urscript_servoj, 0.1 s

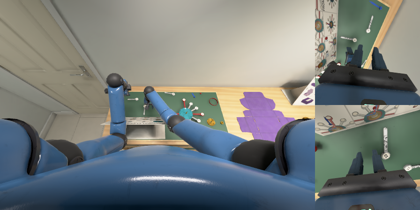R joints -31 31 52 2 -85 33, 522 61 75, -5 1 -100, 4 100 0, 28. L joints 0 12 120 0 -111 -82, 529 213 293, 35 0 -94, 93 14 34, 28. Torso joints 822. Base. Head 0 62. Camera 95 0 909, 47 0 -88, 0 -100 0
servoj([-0.5464, 0.5433, 0.9015, 0.0301, -1.4835, 0.5822]) # right
rq_move(180) # right
servoj([-0.0057, 0.2035, 2.0955, 0.0018, -1.9440, -1.4255]) # left
rq_move(180) # left
set_torso([0.822])
set_base([0.000, 0.000, 0.0000])
set_head([0.0004, 1.0785])

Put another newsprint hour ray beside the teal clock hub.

servoj([-0.5414, 0.5339, 0.9191, 0.0327, -1.4896, 0.5772]) # right
servoj([-0.0166, 0.2036, 2.0987, -0.0057, -1.9470, -1.4192]) # left
set_base([0.001, 0.036, 0.0018])
